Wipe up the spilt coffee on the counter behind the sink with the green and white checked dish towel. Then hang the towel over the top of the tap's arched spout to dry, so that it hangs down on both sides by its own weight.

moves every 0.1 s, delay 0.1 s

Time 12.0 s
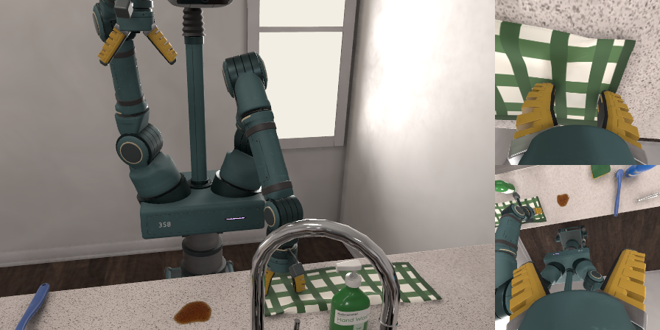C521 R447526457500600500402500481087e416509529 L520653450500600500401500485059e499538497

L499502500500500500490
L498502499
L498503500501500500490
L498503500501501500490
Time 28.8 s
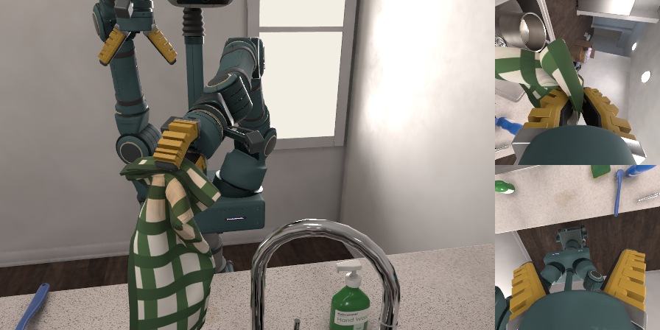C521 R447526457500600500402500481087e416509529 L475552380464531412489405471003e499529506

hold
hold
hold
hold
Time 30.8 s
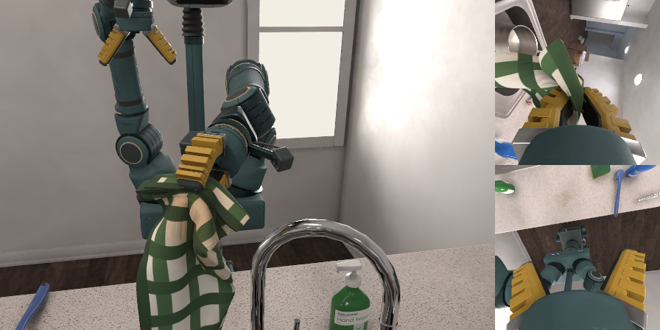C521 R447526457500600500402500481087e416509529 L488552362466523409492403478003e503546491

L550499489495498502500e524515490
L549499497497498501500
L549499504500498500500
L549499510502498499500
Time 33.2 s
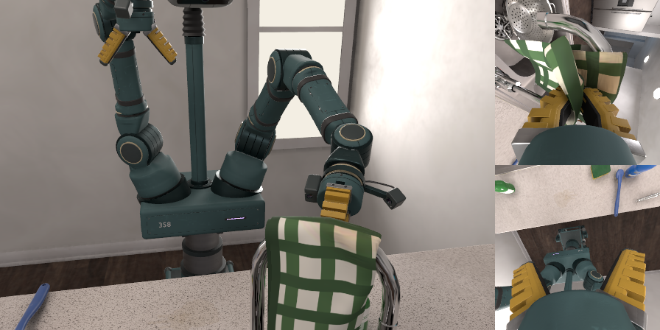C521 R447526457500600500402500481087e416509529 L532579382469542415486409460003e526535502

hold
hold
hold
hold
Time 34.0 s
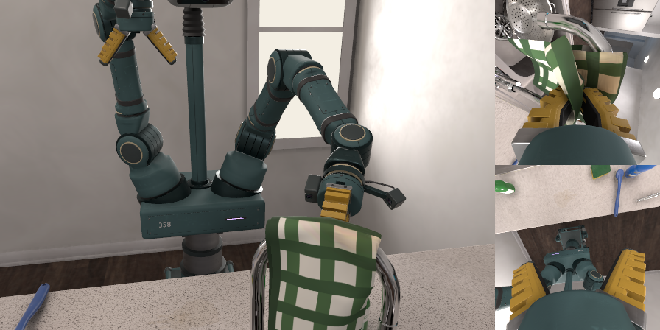C521 R447526457500600500402500481087e416509529 L532579382469542415486409460003e526535502

hold
hold
L500500500500500500533
hold
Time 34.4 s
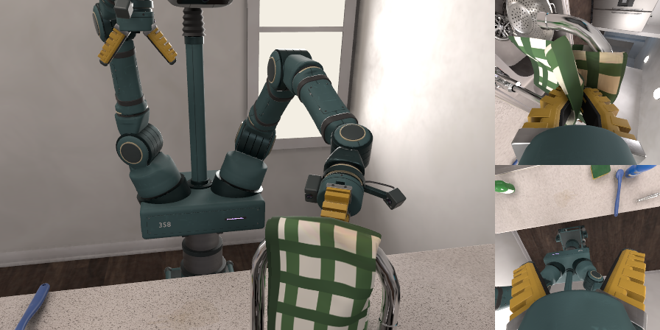C521 R447526457500600500402500481087e416509529 L532579382469542415486409460003e526535502

hold
hold
hold
hold
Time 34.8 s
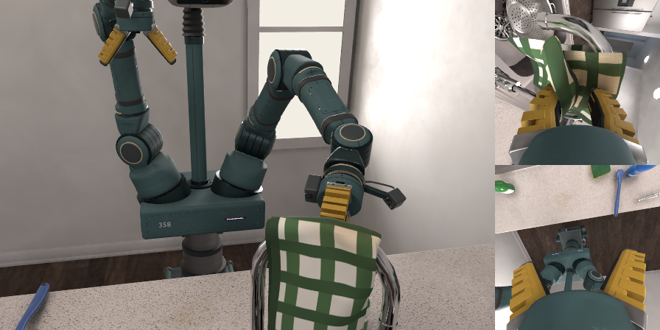C521 R447526457500600500402500481087e416509529 L532579382469542415486409460035e526535502

L500500500500500500511
L501500502
L502501505500500500514
L504501510
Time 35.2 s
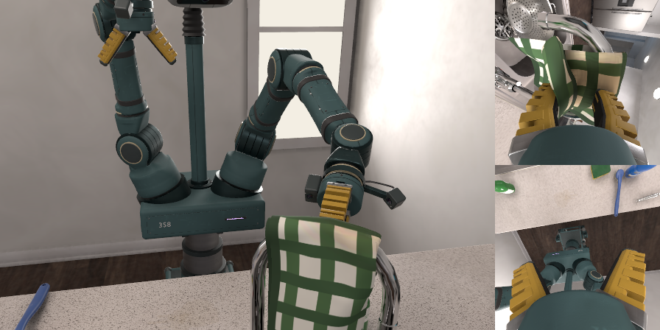C521 R447526457500600500402500481087e416509529 L532579383469542415486409460062e527534503

L505502516500500500506
L508500523
L510498529500500500507e507483522
L512491533
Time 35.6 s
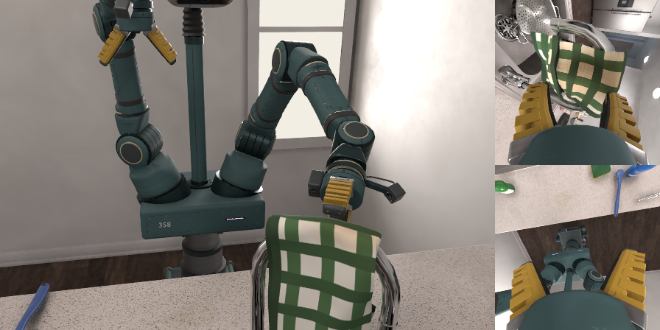C521 R447526457500600500402500481087e416509529 L536579392470542414486409460077e530529510

L512485535500500500505
L513482536
L511482532501501500504
L509484525
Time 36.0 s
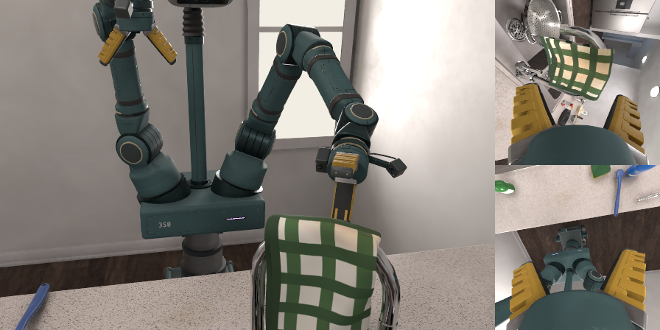C521 R447526457500600500402500481087e416508529 L541572407470542414486409460086e533521524

L507487520
L505491514
L504494509500500500500
L502497504
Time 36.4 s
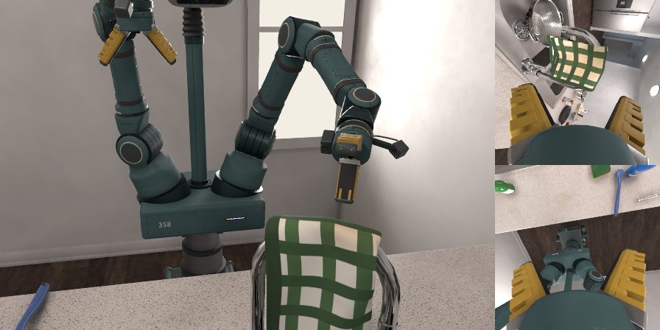C521 R447526457500600500402500481087e416508529 L543568413469542415486409460086e535518531

hold
L500500500
hold
hold
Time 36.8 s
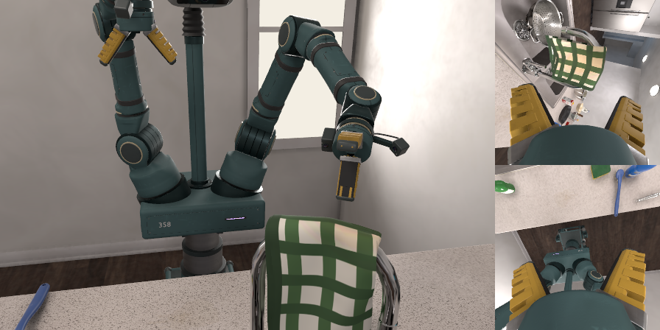C521 R447526457500600500402500481087e416508529 L543568414469542415486409460086e535518531

hold
hold
hold
hold
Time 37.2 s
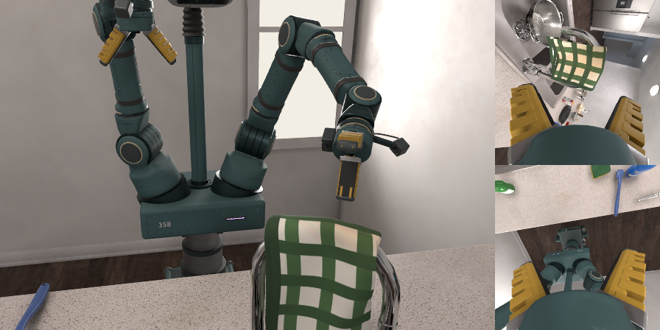C521 R447526457500600500402500481087e416508529 L543568414469542415486409460086e535518531

hold
hold
hold
hold
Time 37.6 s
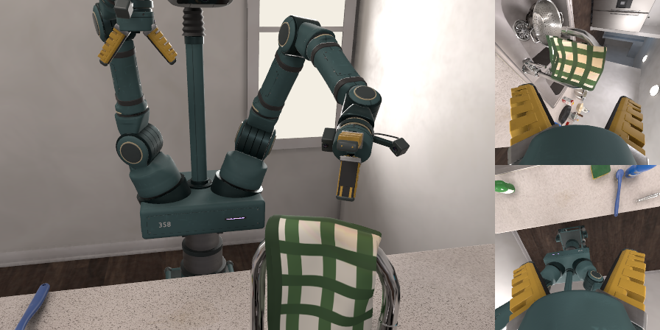C521 R447526457500600500402500481087e416508529 L543568414469542415486409460086e535518531

hold
hold
hold
hold
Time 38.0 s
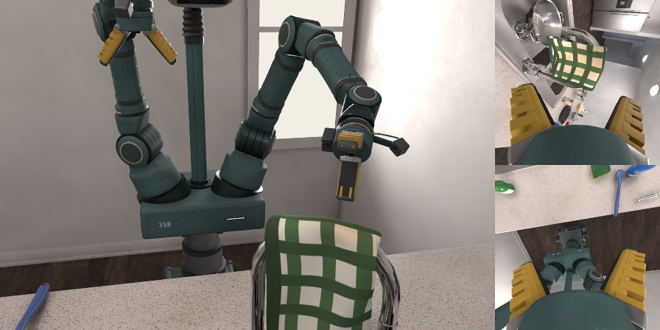C521 R447526457500600500402500481087e416508529 L543568414469542415486409460086e535518531

hold
hold
hold
hold
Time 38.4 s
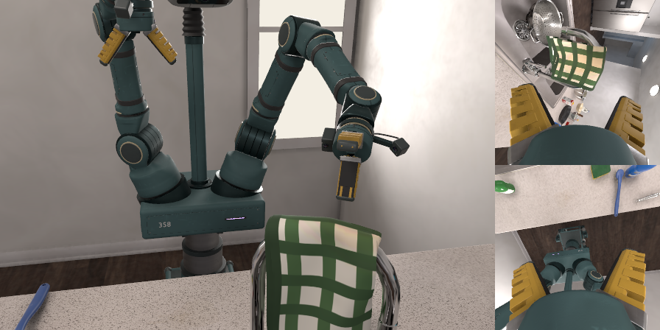C521 R447526457500600500402500481087e416508529 L543568414469542415486409460086e535518531

hold
hold
hold
hold
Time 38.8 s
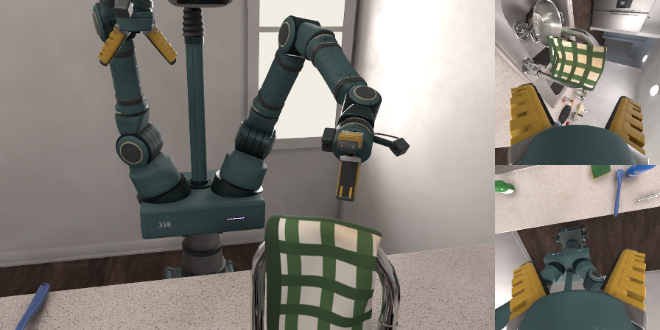C521 R447526457500600500402500481087e416508529 L543568414469542415486409460086e535518531

hold
hold
hold
hold
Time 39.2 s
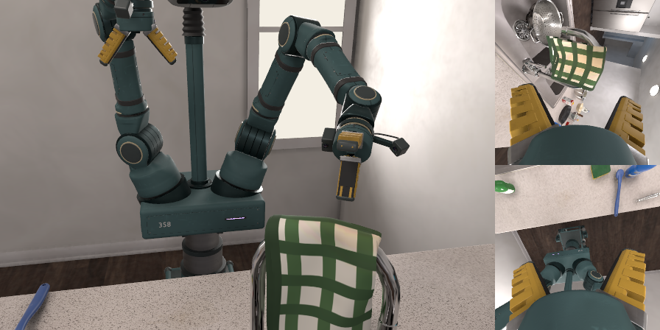C521 R447526457500600500402500481087e416508529 L543568414469542415486409460086e535518531

done
